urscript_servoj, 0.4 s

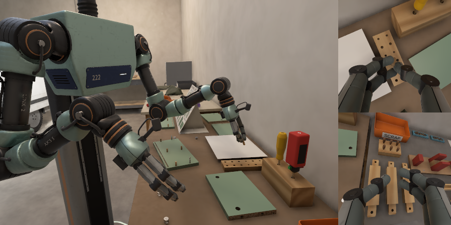R joints -12 15 136 15 -74 67, 483 -240 205, 73 12 -67, 44 -83 33, 14, tips 0 -16 145, 12 15 146, -12 15 147. L joints 13 5 106 7 -97 93, 554 253 135, 38 -3 -92, 0 -100 4, 0, tips 0 7 144, 12 -9 146, -12 -2 144. Torso joints 738. Base. Camera 640 -557 458, -44 86 -25, 89 45 -4
servoj([-0.2169, 0.2670, 2.3801, 0.2561, -1.2999, 1.1657]) # right
rq_move(227) # right
set_thumb([0.000, -0.016, 0.145]) # right
set_index([0.012, 0.015, 0.146]) # right
set_middle([-0.012, 0.015, 0.147]) # right
servoj([0.2333, 0.0883, 1.8494, 0.1210, -1.6878, 1.6146]) # left
rq_move(255) # left
set_thumb([0.000, 0.007, 0.144]) # left
set_index([0.012, -0.009, 0.146]) # left
set_middle([-0.012, -0.002, 0.144]) # left
set_torso([0.738])
set_base([0.000, 0.000, 0.0000])

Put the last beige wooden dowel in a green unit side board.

servoj([-0.2162, 0.2651, 2.3793, 0.2550, -1.3004, 1.1644]) # right
rq_move(226) # right
set_middle([-0.012, 0.014, 0.146]) # right
servoj([-0.0273, 0.1632, 2.1941, 0.2052, -1.4997, 1.5896]) # left
set_thumb([0.000, 0.000, 0.141]) # left
set_index([0.012, 0.002, 0.142]) # left
set_middle([-0.012, 0.001, 0.143]) # left
set_base([0.000, 0.000, -0.0002])
